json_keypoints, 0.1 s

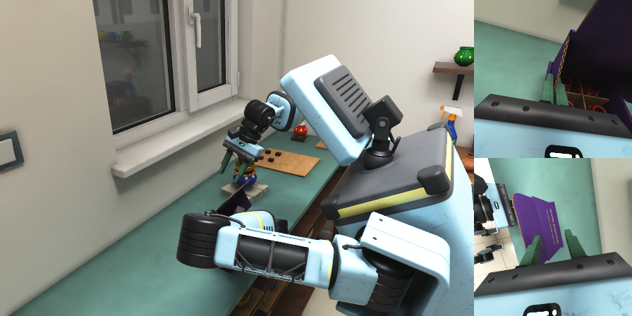R 557 -17 268, 30 35 -89, 95 -1 32, 46. L 545 89 107, 92 1 -38, 1 -100 0, 2. Base. Camera 55 820 752, 45 -80 -40, -87 -49 0
{"right": {"points": [521.0, -58.9, 374.4, 526.1, -17.2, 257.2, 588.8, -17.6, 278.5]}, "left": {"points": [433.9, 87.5, 152.9, 544.9, 77.5, 107.2, 544.7, 99.7, 107.1]}, "base": [0.0, 0.0, 0.000]}

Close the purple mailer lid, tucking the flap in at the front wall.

{"right": {"points": [505.0, -59.5, 359.6, 510.5, -17.9, 242.4, 573.1, -17.8, 264.1]}, "left": {"points": [434.7, 87.0, 152.7, 545.6, 78.5, 106.7, 545.3, 98.9, 106.6]}, "base": [0.1, -0.1, 0.000]}
